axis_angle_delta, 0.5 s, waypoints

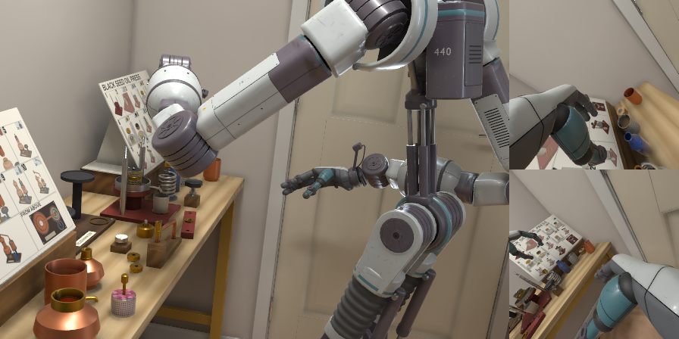R 390 -166 68, 37 83 -42, 87 -46 -16, 119, tips 21 -14 152, 30 130 154, 6 130 154. L 753 33 222, 34 -6 -94, -53 81 -24, 66, tips 22 -15 153, 34 -101 154, 9 -101 154. Base. Camera -663 1419 634, 59 -76 -26, -77 -63 11

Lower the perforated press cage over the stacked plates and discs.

right position: 0.0 0.0 0.0; rotation: 0.89 -0.18 0.41 0.1; thumb: 0.0 0.0 0.0; index: 0.0 0.0 0.0; middle: 0.0 0.0 0.0
left position: 3.2 -8.0 -3.9; rotation: 0.31 0.40 -0.86 20.2; gripper: 6.8; thumb: 0.0 0.1 0.0; index: 0.0 -0.1 0.0; middle: 0.0 -0.1 0.0
base: 0.0 0.0 0.0
